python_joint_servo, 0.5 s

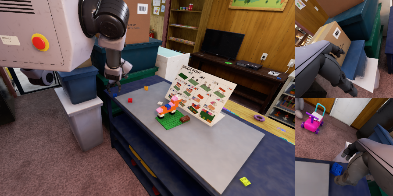R joints 32 -12 54 26 -93 -100, 506 -64 52, 0 0 -100, -29 96 0, 58, tips 15 10 125, 24 83 125, 5 83 125, -11 40 66, -27 38 59. L joints 20 1 131 1 -114 1, 470 275 352, 0 0 -100, -100 0 0, 96, tips 15 12 123, 26 -105 124, 5 -106 125, -16 -106 122, -40 -102 103. Torso joints 700. Base. Camera -486 -376 642, 84 4 -53, 8 -100 5
right.servo_j([0.555, -0.207, 0.944, 0.461, -1.627, -1.741])
right.gripper.move(0.058)
right.move_thumb(0.015, 0.010, 0.125)
right.move_index(0.024, 0.083, 0.125)
right.move_middle(0.005, 0.083, 0.125)
right.move_ring(-0.011, 0.040, 0.066)
right.move_little(-0.027, 0.038, 0.059)
left.servo_j([0.357, 0.026, 2.280, 0.026, -1.990, 0.018])
left.gripper.move(0.096)
left.move_thumb(0.015, 0.012, 0.123)
left.move_index(0.026, -0.105, 0.124)
left.move_middle(0.005, -0.106, 0.125)
left.move_ring(-0.016, -0.106, 0.122)
left.move_little(-0.040, -0.102, 0.103)
torso.move(0.700)
base.move(0.000, 0.000, 0.000)

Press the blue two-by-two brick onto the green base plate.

right.servo_j([0.558, -0.202, 0.932, 0.465, -1.617, -1.745])
right.gripper.move(0.057)
right.move_thumb(0.015, 0.011, 0.125)
right.move_index(0.024, 0.082, 0.125)
right.move_middle(0.005, 0.082, 0.125)
left.servo_j([0.357, 0.026, 2.280, 0.027, -1.991, 0.019])
